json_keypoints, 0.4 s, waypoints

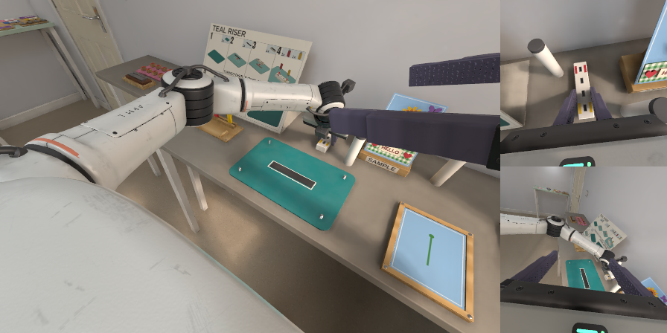R 395 52 347, 35 84 -42, 93 -34 10, 128. L 729 158 16, 58 0 -82, -1 -100 0, 33. Base. Camera 134 47 459, 55 41 -73, 59 -81 0
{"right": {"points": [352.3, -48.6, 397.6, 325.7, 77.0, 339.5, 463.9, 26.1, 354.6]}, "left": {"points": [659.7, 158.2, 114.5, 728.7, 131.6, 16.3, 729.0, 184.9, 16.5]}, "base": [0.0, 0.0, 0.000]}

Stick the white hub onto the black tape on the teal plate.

{"right": {"points": [352.1, -47.9, 397.8, 325.5, 77.8, 339.7, 463.6, 26.9, 354.8]}, "left": {"points": [647.1, 152.9, 156.1, 713.7, 149.9, 55.9, 711.3, 169.7, 55.6]}, "base": [-0.4, 0.0, 0.000]}
